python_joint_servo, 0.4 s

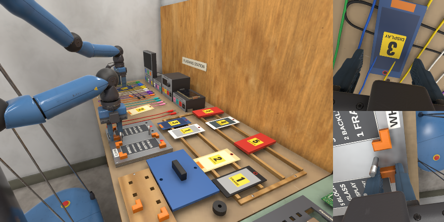R joints -12 -13 114 0 -101 109, 347 -160 17, 0 0 -100, -99 13 0, 23. L joints 27 41 40 0 -82 -21, 591 480 24, 0 0 -100, 11 -99 0, 78. Torso joints 688. Base. Camera 196 -800 405, 46 78 -42, 85 -52 -2
right.servo_j([-0.205, -0.229, 1.990, 0.000, -1.759, 1.905])
right.gripper.move(0.023)
left.servo_j([0.477, 0.722, 0.704, 0.002, -1.430, -0.367])
left.gripper.move(0.078)
torso.move(0.688)
base.move(0.000, 0.000, 0.000)

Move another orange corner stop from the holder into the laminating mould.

right.servo_j([-0.204, -0.230, 2.000, 0.001, -1.768, 1.904])
right.gripper.move(0.038)
